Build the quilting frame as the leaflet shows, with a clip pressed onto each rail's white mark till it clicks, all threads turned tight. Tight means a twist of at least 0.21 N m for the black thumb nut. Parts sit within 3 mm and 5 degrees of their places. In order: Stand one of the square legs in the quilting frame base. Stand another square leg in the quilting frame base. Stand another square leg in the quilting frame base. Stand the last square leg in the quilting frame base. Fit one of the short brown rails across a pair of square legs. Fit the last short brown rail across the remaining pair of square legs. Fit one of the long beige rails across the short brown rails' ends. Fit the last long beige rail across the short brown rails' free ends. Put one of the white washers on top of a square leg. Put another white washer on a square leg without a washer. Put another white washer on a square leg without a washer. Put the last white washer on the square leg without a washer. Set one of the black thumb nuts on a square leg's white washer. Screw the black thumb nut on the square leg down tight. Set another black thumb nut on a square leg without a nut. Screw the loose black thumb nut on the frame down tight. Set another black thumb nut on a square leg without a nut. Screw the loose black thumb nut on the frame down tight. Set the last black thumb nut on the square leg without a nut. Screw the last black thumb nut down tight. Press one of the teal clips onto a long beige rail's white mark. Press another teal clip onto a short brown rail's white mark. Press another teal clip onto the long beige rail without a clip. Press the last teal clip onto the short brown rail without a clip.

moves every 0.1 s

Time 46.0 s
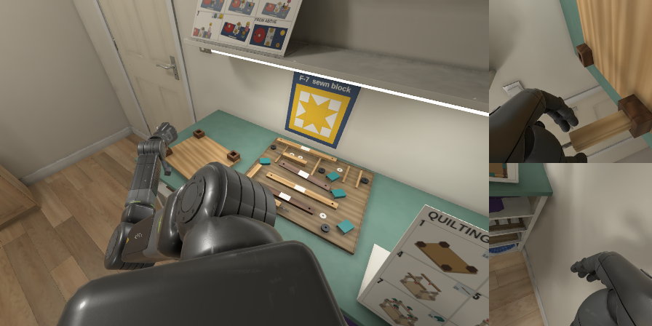C544 R588603149474597500597526501096t515488623i521606624m504606625r487607622l472604602e522560093 L413622422433535565430500428036t515479624i523428625m507428625r490460566l478461559e438610298 E579544

L509465500499500499500
L518462499497499497500
L534471498494499494500e508504512
L549484497492499492500
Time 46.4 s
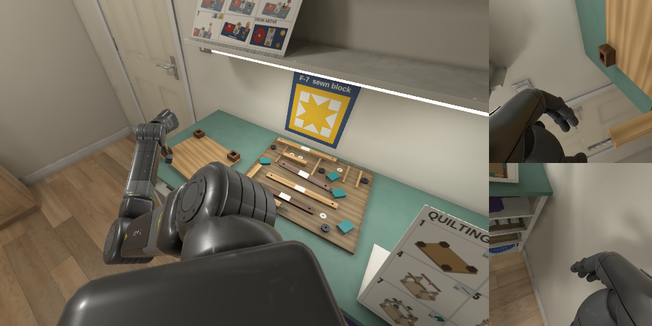C544 R588603149475597500597525501096t515488623i521606624m504606625r487607622l472604602e522560093 L417610422433539564431500428036t515479624i523428625m507428625r490460566l478461559e438609301 E579544

L557493498490499490500
L559496498489498488500
L558498498488498487500
L557499497488499486500
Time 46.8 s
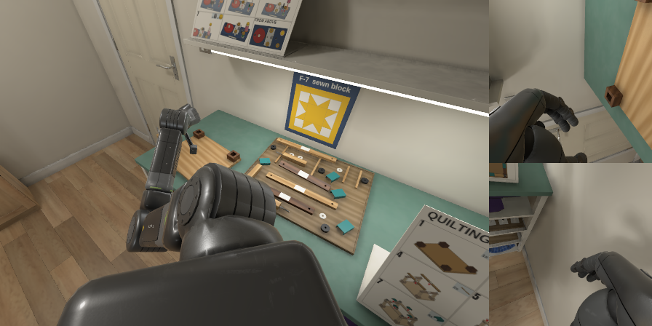C544 R588604149474597500597526501096t515488623i521606624m504606625r487607622l472604602e521560093 L443608420441559555432500426036t515479624i523428625m507428625r490460566l478461559e445613310 E579544

L556499497487499486500e518502528
L557499497487499485500
L554500498487498485500
L554501498486498485500
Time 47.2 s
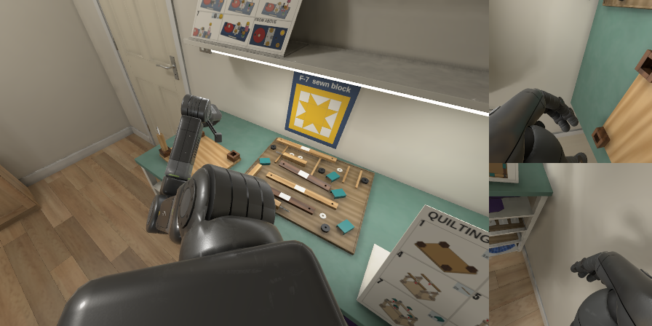C544 R588603149475597500597525501096t515488623i521606624m504606625r487607622l472604602e521560093 L463609418452576543433500426036t515479624i523428625m507428625r490460566l478461559e453613321 E579544

L553502498486498485500
L552502498487499485500
L550503498487499484500
L550503498487499484500
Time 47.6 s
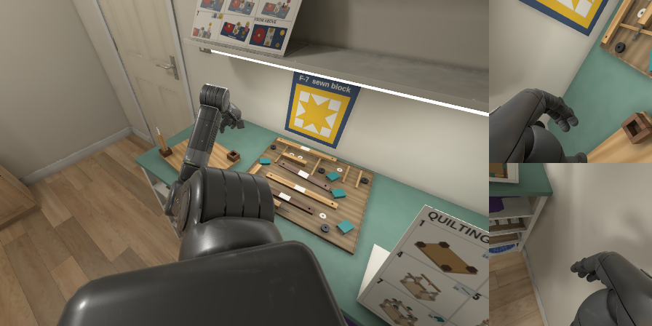C544 R588603149475597500597525501096t515488623i521606624m504606625r487607622l472604602e521560093 L484610416468591527435500424036t515479624i523428625m507428625r490460566l478461559e462611331 E579544

L550505498487498484500
L551506498488498484500
L551507498488499484500
L551507498488499485500
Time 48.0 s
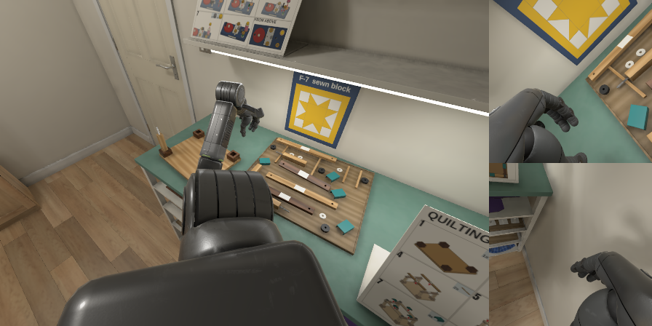C544 R587603149475597500597525501096t515488623i521606624m504606625r487607622l472604602e521560093 L507614414492599507437500422036t515479624i523428625m507428625r490460566l478461559e472611337 E579544

L552509498488498485500
L553511498488498484500
L553514498489499484500
L553517497489499484500
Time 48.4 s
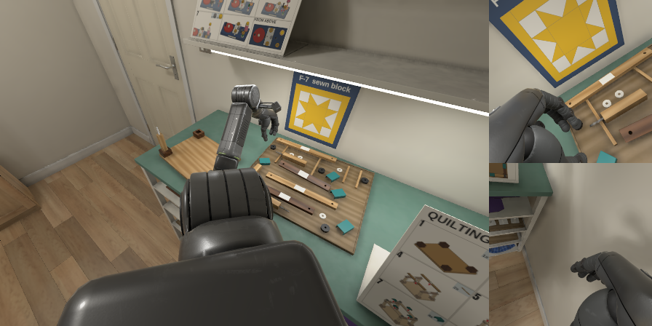C544 R587603149475597500597525501096t515488623i521606624m504606625r487607622l472604602e521560093 L529618413513599489439500421036t515479624i523428625m507428625r490460566l478461559e484612340 E579544

L552521497489499486500
L550524497490498486500
L546529498491498487500
L539533498493499489500
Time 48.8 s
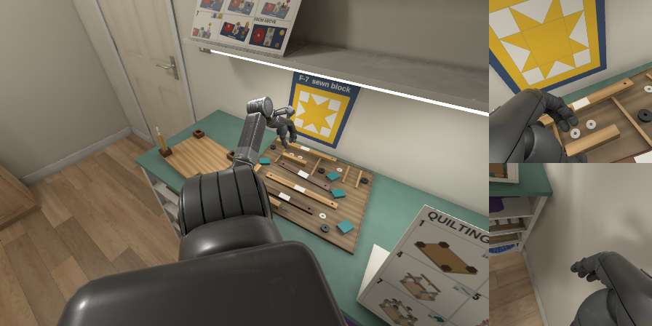C544 R587603149474597500597526501096t515488623i521606624m504606625r487607622l472604602e520560093 L550628411532591475440499420036t515479624i523428625m507428625r490460566l478461559e495615338 E579544

L526533498495499492500
L514529499497499494500
L505517500
hold
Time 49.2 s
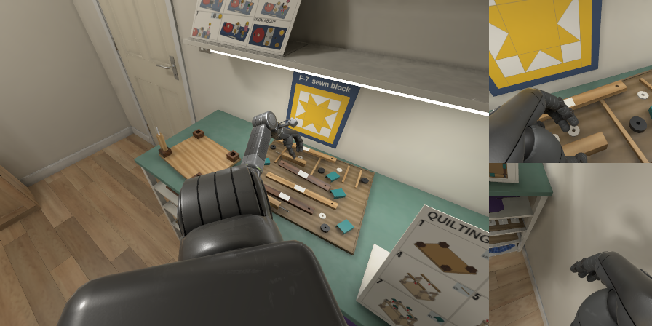C544 R587603149474597500597526501096t515488623i521606624m504606625r487607622l472604602e520560093 L557639410540587470441500420036t515479624i523428625m507428625r490460566l478461559e499617335 E579544

L501499500500500500500
hold
hold
L500507500
L499513501
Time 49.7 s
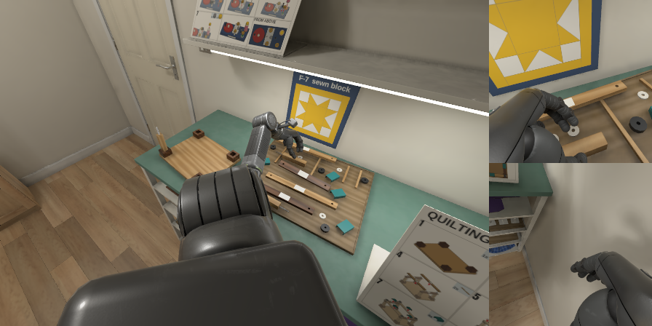C544 R587603149475597500597525501096t515488623i521606624m504606625r487607622l472604602e520560093 L557639410540587470441500420036t515479624i523428625m507428625r490460566l478461559e499617335 E579544

L499517500
L500514500
L500513500
L500510500
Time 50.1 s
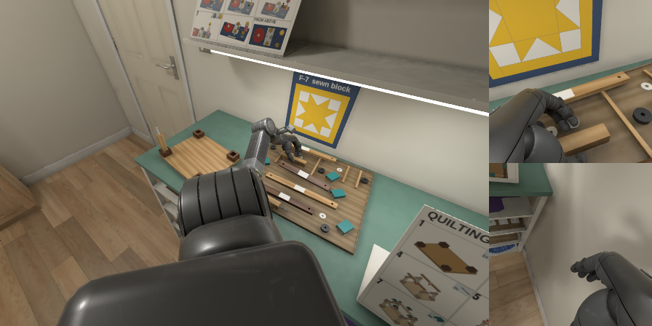C544 R587603149474597500597526501096t515488623i521606624m504606625r487607622l472604602e520560093 L557646411540587470441500420036t515479624i523428625m507428625r490460566l478461559e499618334 E579544

L501506500
hold
hold
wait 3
L500499499
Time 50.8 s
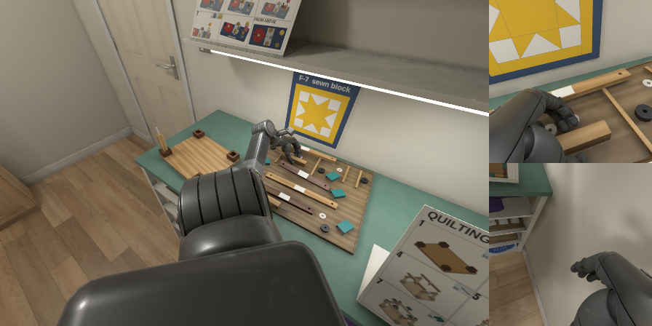C544 R587603149474597500597526501096t515488623i521606624m504606625r487607622l472604602e520560093 L557648411540587470441500420035t515479624i523428625m507428625r490460566l478461559e499618334 E579544

hold
hold
hold
L501500500t500495500i500505500m500505500
hold
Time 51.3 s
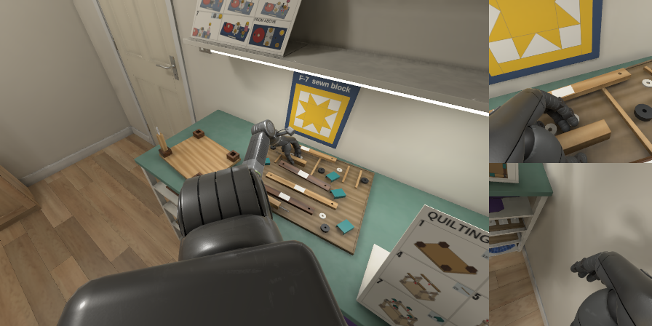C544 R587603149475597500597525501096t515488623i521606624m504606625r487607622l472604602e520560093 L557648410540587470441500420034t515478624i523429625m507429625r490460566l478461559e499618333 E579544

Li500505500m500505500
Lt500496500i500505500m500505500
Lt500496500i500505500m500505500
Lt500496500i500505500m500505500
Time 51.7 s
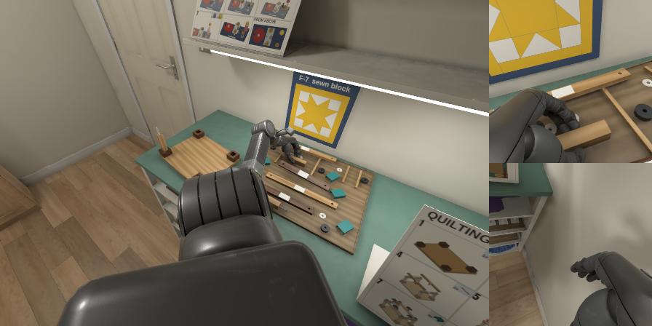C544 R587603149474597500597526501096t515488623i521606624m504606625r487607622l472604602e520560093 L557648410540587470441500420021t515472624i523436626m507436626r490460566l478461559e499618334 E579544

Lt500496500i500505500m500506500
Lt500498499i500502499m500502499
Lt501491498i500504499m499504498r500500498l501500499
Lt501485496i499506498m499505497r500500497l501500497
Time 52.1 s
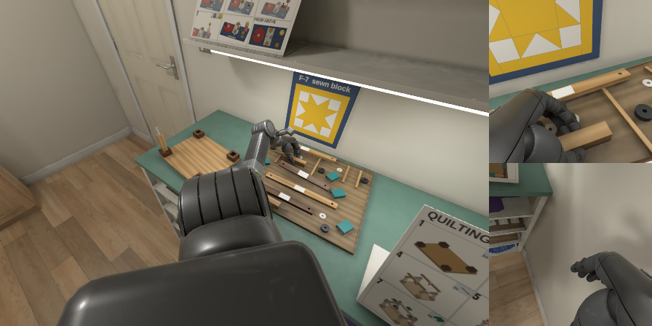C544 R587603149474597500597526501096t515488623i521606624m504606625r487607622l472604602e520560093 L557648411540587470441500420019t515472624i524438625m507438625r490460566l479461559e499618334 E579544

L501496500t501483495m499506497
L501488500t501483495i499508497m500508497r500500497
L498479501501500501500i499509497r500500497l501500498
L494473502502500503500l501500498
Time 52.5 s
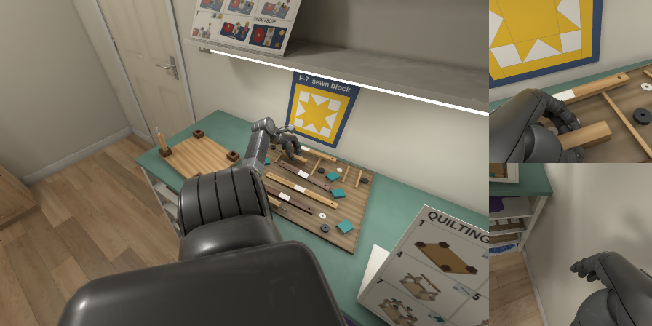C544 R587603149474597500597526501096t515488623i521606624m504606625r487607622l472604602e520560093 L556644411540587471441500420017t515470624i524438625m507438625r490460562l479461556e499618334 E579544

L483470506504500506500r500500497l500500498
L469471512507501510500l500500498
L458475517509501513500
L453480519510502515500r500499497l500499498e477488512
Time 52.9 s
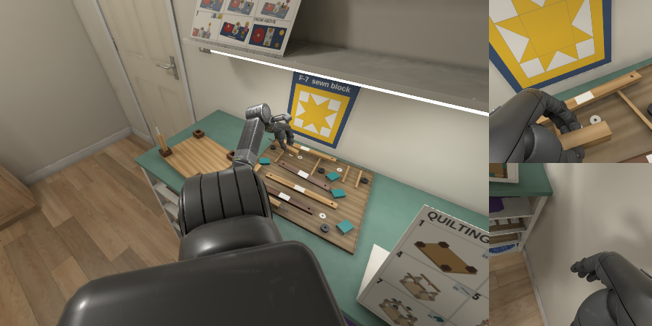C544 R587603149474597500597526501096t515488623i521606624m504606625r487607622l472604602e520560093 L544633415529593479440500420017t515470624i524438625m507438625r490460559l479461554e492614339 E579544

L453485518511502515500
L454488518512502516500
L456490517512502516500t502484495r500499499l500499499
L457491516512502516500
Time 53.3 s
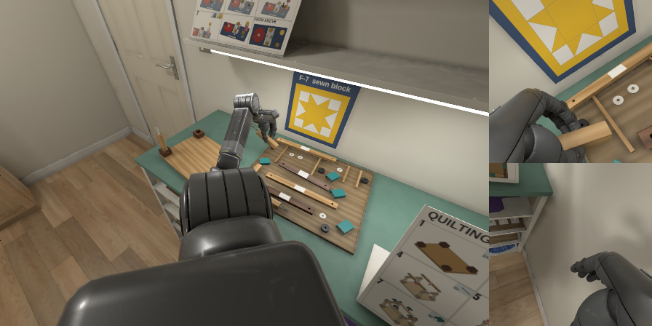C544 R587603149475597500597525501096t515488623i521606624m504606625r487607622l472604602e521560093 L525628424507600494438500421017t515470624i524438625m507438625r490459557l478459552e483610342 E579544

L458493515512502516500
L459494515513501516500r499499499l500499499
L459495515513501516500
L460496515513502516500
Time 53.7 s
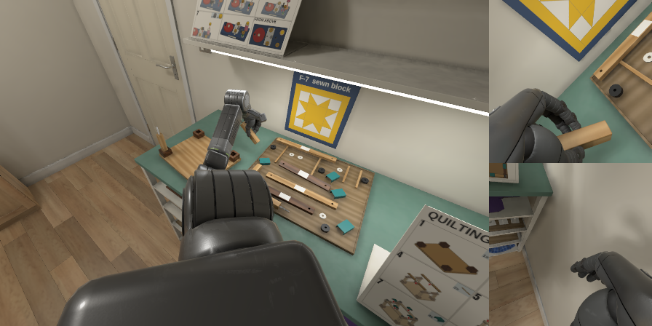C544 R587603149475597500597525501096t515488623i521606624m504606625r487607622l472604602e521560093 L507626431486598512437500423017t515470624i524438625m507438625r490458556l478458551e474608341 E579544

L460497515512502516500
L460497515513502516500
L459497515513501516500
L459498515513501515500
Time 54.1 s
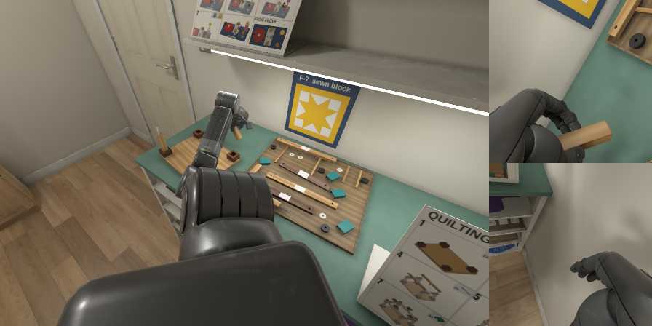C544 R587603149475597500597525501096t515488623i521606624m504606625r487607622l472604602e521560093 L489625438466589529434500424017t515470624i524438625m507438625r490458556l478458551e466607339 E579544

L457498516513502515500
L456499517513502515500
L454500517514502515500
L451501518514501515500
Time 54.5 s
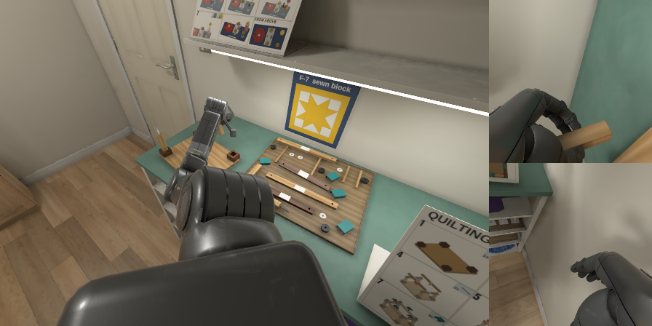C544 R587603149474597500597525501096t515488623i521606624m504606625r487607622l472604602e521560093 L473624445452576543433500426017t515470624i524438625m507438625r490458556l478458551e460606335 E579544

L450502519513501515500
L451503519511501513500
L458506516509501510500
L469509511507501508500
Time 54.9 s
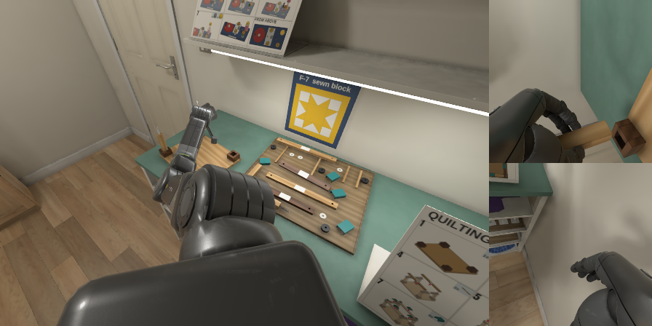C544 R588603149475597500597525501096t515488623i521606624m504606625r487607622l472604602e521560093 L450625454439555557432499427017t515470624i524438625m507438625r490458556l478458551e454604334 E579544

L482508506505501505500
L493504503
hold
hold
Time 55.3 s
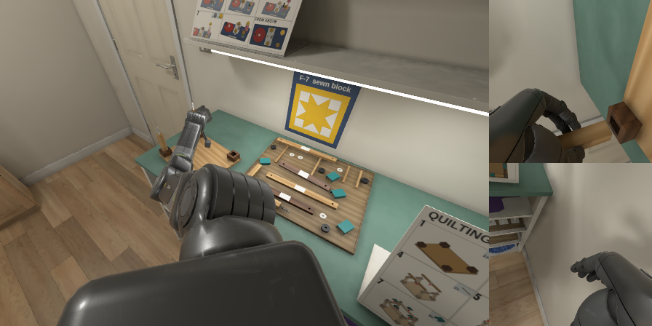C544 R588603149474597500597526501096t515488623i521606624m504606625r487607622l472604602e521560093 L445627456437550559431500428017t515470624i524438625m507438625r490458556l478458551e454603334 E579544

hold
L501499499
hold
L501501499501500500500
L502506500502500500500
L503509500502500500500
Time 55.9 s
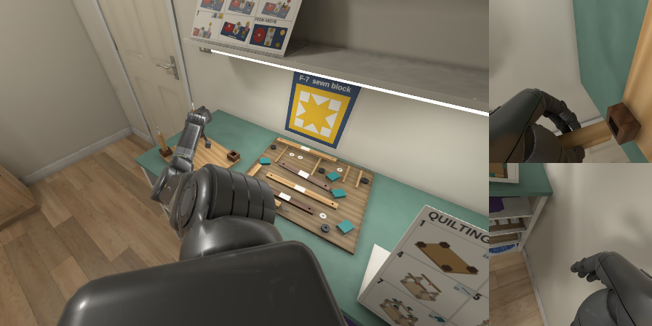C544 R588603149475597500597525501096t515488623i521606624m504606625r487607622l472604602e521560093 L445628456437550560431500428017t515470624i524438625m507438625r490458556l478458551e454604334 E579544

L503508499
L502505499501500500500
L501504499t503484495r500499500
hold
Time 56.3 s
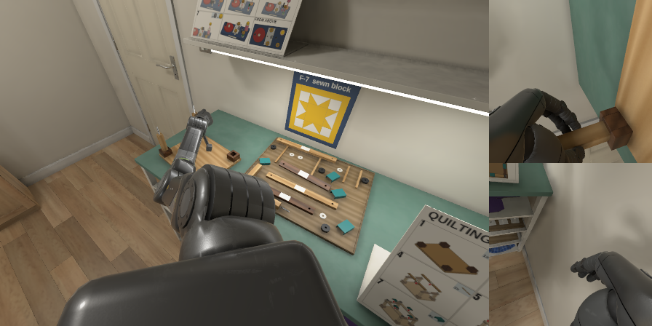C544 R588603149474597500597525501096t515488623i521606624m504606625r487607622l472604602e521560093 L445631456437549561431502428017t515470624i524438625m507438625r490458556l478458551e455605333 E579544

hold
hold
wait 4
L502504500
L502511500499500500500
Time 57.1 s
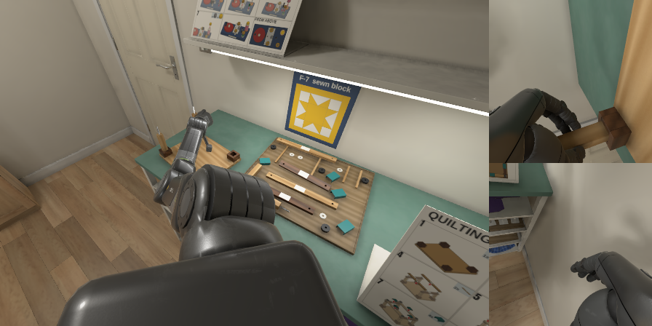C544 R588603149475597500597525501096t515488623i521606624m504606625r487607622l472604602e521560093 L445632456437549561431502428017t516470624i524438625m507438625r490457556l478458551e456605333 E579544

L501514499
L501510500499500501500
L501506499
hold
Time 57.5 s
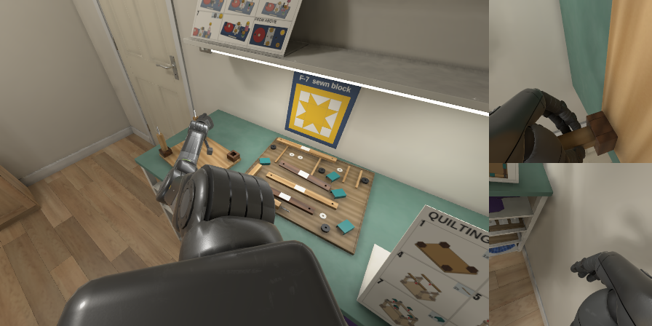C544 R588603149475597500597525501096t515488623i521606624m504606625r487607622l472604602e521560093 L445637457437549560431500428017t516470624i524438625m507438625r490457556l478458551e457606334 E579544

hold
hold
Lt502488497i499506498m499506498
Lt501496499i499502499m500502499
Lt500501500i500499500m500499500
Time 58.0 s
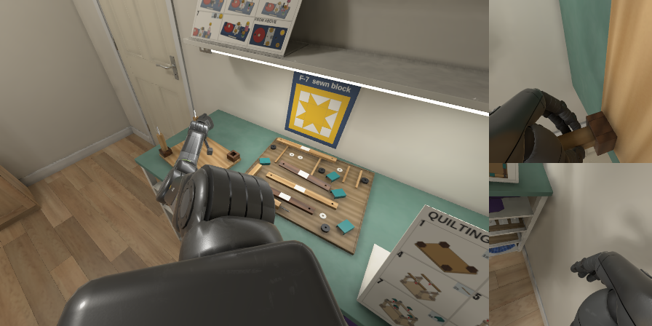C544 R588603149475597500597525501096t515488623i521606624m504606625r487607622l472604602e521560093 L445637456437549560431500428017t515470624i524438625m506438626r490457556l478458551e457606334 E579544

Lt500501500i500499500
Lt500502500i500498500m500498500
L501499500t500502500i500498500m500498500
Lt500506500i500493500m500493500r500501501l500501501
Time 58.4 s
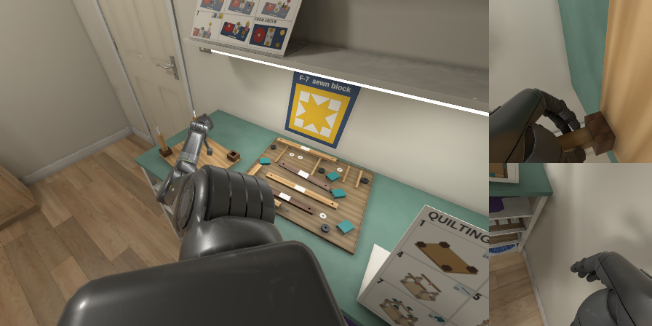C544 R588603149475597500597525501096t515488623i521606624m504606625r487607622l472604602e521560093 L445638456437549560431500428022t515473624i524436625m507436626r490457556l478458551e457606334 E579544

Li500493500m500492500r500501502
Li500494500r500502506l500501504
Lr500501504l501502506
Lr500502504
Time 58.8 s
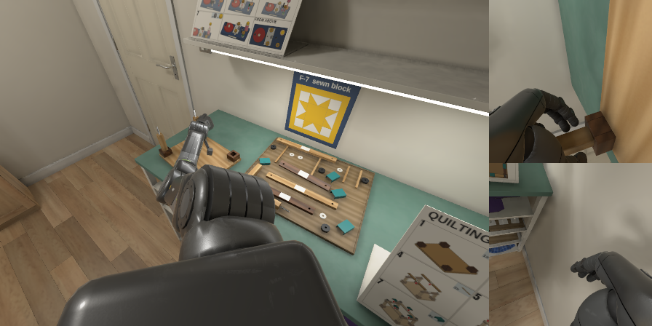C544 R588603149475597500597525501096t515488623i521606624m504606625r487607622l472604602e521560093 L445637456437549560431500428035t515478624i524428625m507428626r490459561l478460555e457606334 E579544

Lr500502503l501500503
L501497500r500501503l500500502
L501489499
L501480499r500500502
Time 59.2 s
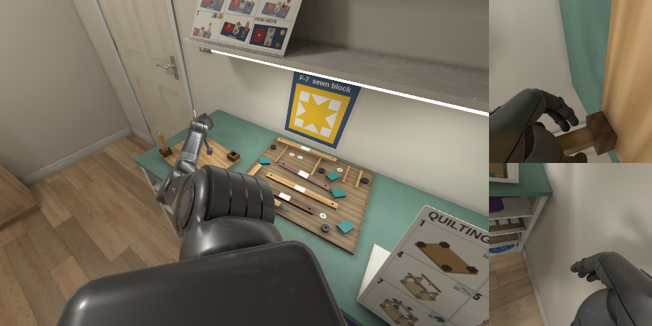C544 R588603149475597500597525501096t515488623i521606624m504606625r487607622l472604602e521560093 L445636456437549560431500428035t515478624i524428625m507428626r490461564l478460558e456605334 E579544

L501475499r500499502l501500501
L501475500
L501475500
L501474500
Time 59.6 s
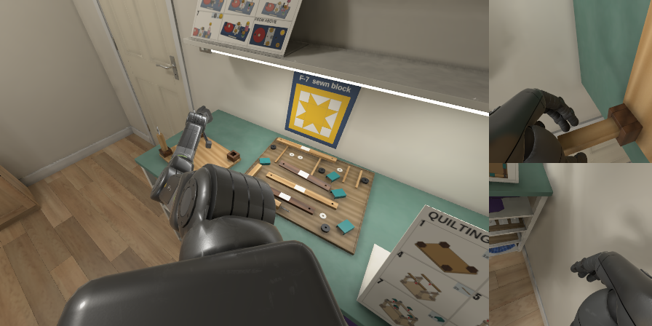C544 R588603149475597500597525501096t515488623i521606624m504606625r487607622l472604602e521560093 L445627456437549560431500428035t515478624i524428625m507428626r490460566l479460559e453603334 E579544

L502472500l500501500e495494501
L503469499e496494502
L511465498
L522463497500500499500
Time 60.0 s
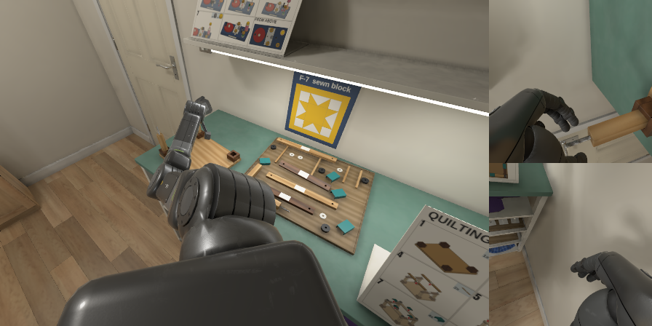C544 R588603149475597500597525501096t515488623i521606624m504606625r487607622l472604602e521560093 L446615456437549560431500428035t515478624i524428625m507428626r490460566l479461559e452601335 E579544

L538472492499499499500
L550483487498499499500
L555492482498499499500
L555495478498499498500
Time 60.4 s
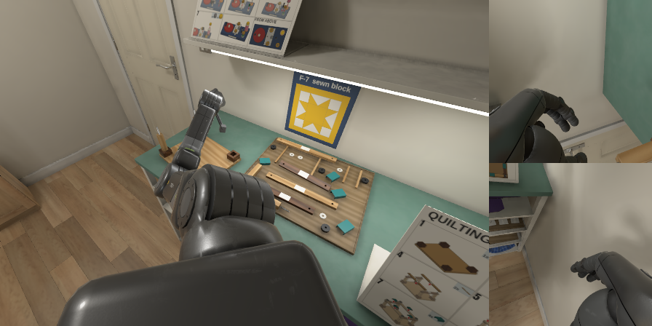C544 R588603149474597500597526501096t515488623i521606624m504606625r487607622l472604602e521560093 L464607451438552559432500427035t515478624i524428625m507428626r490460566l479461559e456603336 E579544

L553498473498499498500
L551499470498499497500
L548500466498498497500
L546501464498498498500
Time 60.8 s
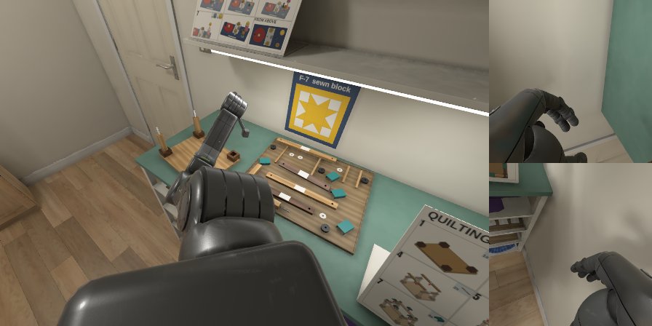C544 R587603149475597500597525501096t515488623i521606624m504606625r487607622l472604602e521560093 L484607439438555556433501426035t515478624i524428625m507428626r490460566l479461559e462609334 E579544

L544503461497499498500
L542504459497499498500
L538505457497499497500
L536506455497498497500
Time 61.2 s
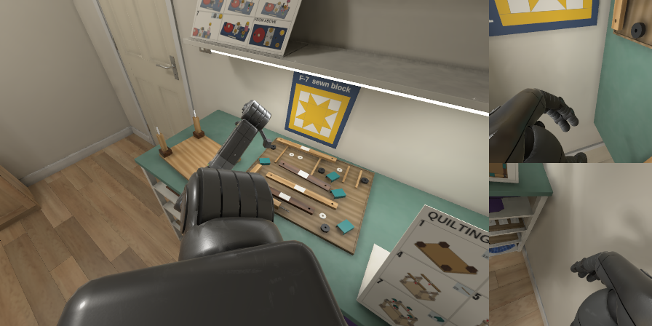C544 R587603149474597500597525501096t515488623i521606624m504606625r487607622l472604602e521560093 L500608423439559554434501425035t515478624i524428625m507428626r490460566l479461559e468615330 E579544

L534507453497498497500
L532508452497498498500
L529510450497499498500
L526512450497499498500
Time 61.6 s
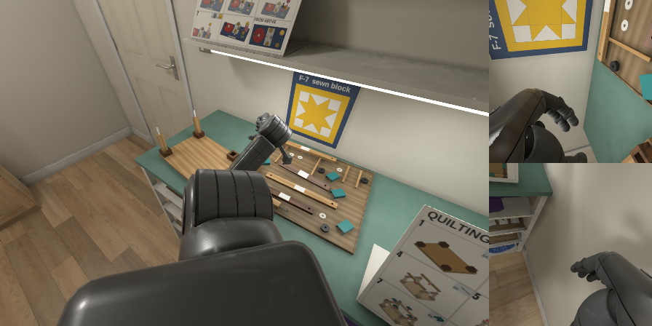C544 R587603149475597500597525501096t515488623i521606624m504606625r487607622l472604602e521560093 L512611406440562551436501423035t515478624i524428625m507428626r490460566l479461559e473621324 E579544

L523513448497499498500
L521514449498498498500e506512478
L519517448498498498500e504512476
L517520449497499498500e503512473
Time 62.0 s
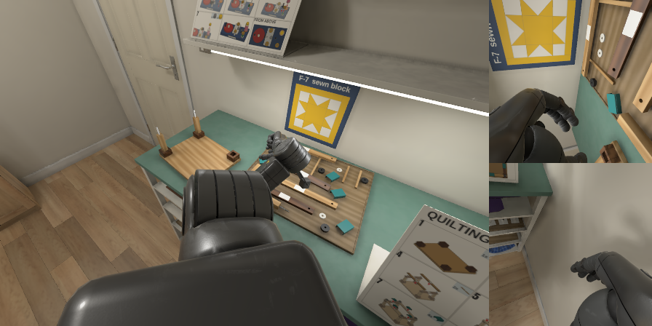C544 R587603149475597500597525501096t515488623i521606624m504606625r487607622l472604602e521560093 L521617382442566548437501422035t515478624i524428625m507428626r490460566l479461559e475626315 E579544

L514523449497499498500e500512468
L512526450498499498500e497509465
L509531454498499498500e492506462
L507534461498499499500e489504464
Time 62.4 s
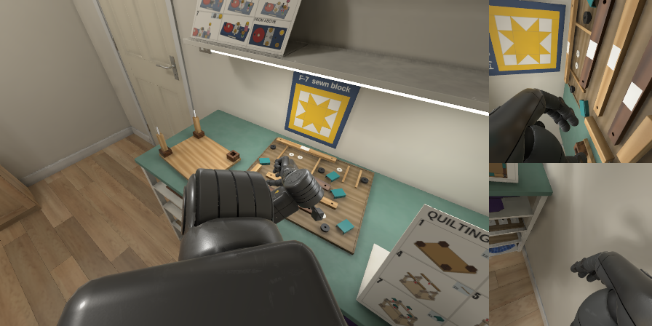C544 R587603149474597500597526501096t515488623i521606624m504606625r487607622l472604602e521560093 L526628361444569545438501421035t515478624i524428625m507428626r490460566l479461559e473630301 E579544

L504532475498499499500e488500474
L503528486e486497489
L501518496e490497498
Le495499501
